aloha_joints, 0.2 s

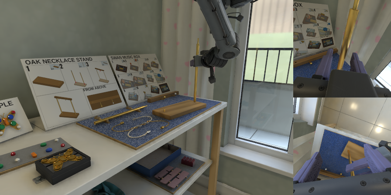R joints -55 24 -19 135 20 -81 -23, 90 -231 1098, -7 -5 -100, -55 83 0, 94. L joints -16 0 -78 58 47 26 13, 168 -158 1032, 78 -60 -18, -61 -79 0, 42. Torso joints 782. Base. Camera -369 731 1108, 69 -69 -24, -71 -71 0
[-0.277, 0.007, -1.359, 1.020, 0.817, 0.449, 0.231, 0.44, -0.956, 0.419, -0.335, 2.354, 0.342, -1.416, -0.394, 1.00, 0.782, 0.000, 0.000, 0.000]

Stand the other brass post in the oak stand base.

[-0.298, 0.041, -1.370, 1.058, 0.831, 0.453, 0.226, 0.44, -0.955, 0.419, -0.336, 2.355, 0.342, -1.416, -0.393, 1.00, 0.782, 0.000, 0.000, 0.000]
